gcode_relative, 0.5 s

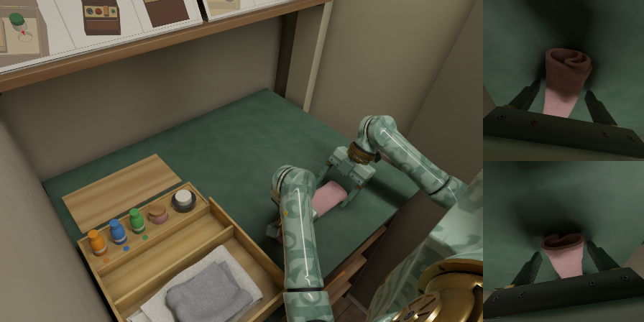R 395 -186 823, 10 43 -90, -99 2 -10, 86. L 399 -32 823, 10 -33 -94, 99 -1 11, 86. Base. Camera 135 416 1495, 53 -50 -69, -66 -75 4

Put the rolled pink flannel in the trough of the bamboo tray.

T1 G91 G1 X0.5 Y0.3 Z-0.8 A0.0 B0.0 C0.0 S46.3
T2 G91 G1 X-0.7 Y-0.1 Z-0.4 A0.0 B0.0 C0.0 S46.2
